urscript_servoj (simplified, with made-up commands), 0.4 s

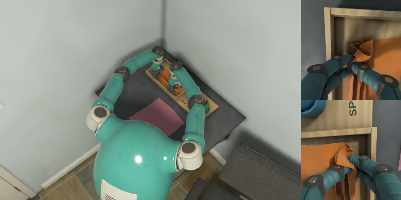R joints 99 12 -68 41 -103 85 74, 595 36 33, 0 0 -100, -90 44 0, 0, tips 0 -7 145, 12 3 147, -12 7 147. L joints 97 32 -74 36 -92 82 -1, 664 182 33, 0 0 -100, 90 -43 0, 0, tips 0 7 145, 12 -5 147, -12 -3 147. Torso joints 434. Base. Camera -445 -296 1550, 50 24 -83, 41 -91 -2
right: servoj([1.7326, 0.2174, -1.1818, 0.7108, -1.7891, 1.4889, 1.2976])
right: rq_move(255)
right: set_thumb([0.000, -0.007, 0.145])
right: set_index([0.012, 0.003, 0.147])
right: set_middle([-0.012, 0.007, 0.147])
left: servoj([1.6900, 0.5636, -1.2895, 0.6368, -1.6109, 1.4229, -0.0186])
left: rq_move(255)
left: set_thumb([0.000, 0.007, 0.145])
left: set_index([0.012, -0.005, 0.147])
left: set_middle([-0.012, -0.003, 0.147])
set_torso([0.434])
set_base([0.000, 0.000, 0.0000])

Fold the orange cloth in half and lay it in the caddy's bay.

right: servoj([1.7415, 0.1963, -1.1773, 0.6446, -1.7790, 1.4881, 1.2542])
right: rq_move(175)
right: set_thumb([0.000, -0.030, 0.145])
right: set_index([0.012, 0.028, 0.146])
right: set_middle([-0.012, 0.029, 0.146])
left: servoj([1.7111, 0.4968, -1.2909, 0.5018, -1.6056, 1.4389, -0.0857])
left: rq_move(175)
left: set_thumb([0.000, 0.030, 0.145])
left: set_index([0.012, -0.028, 0.146])
left: set_middle([-0.012, -0.029, 0.146])
set_base([0.000, 0.000, -0.0002])
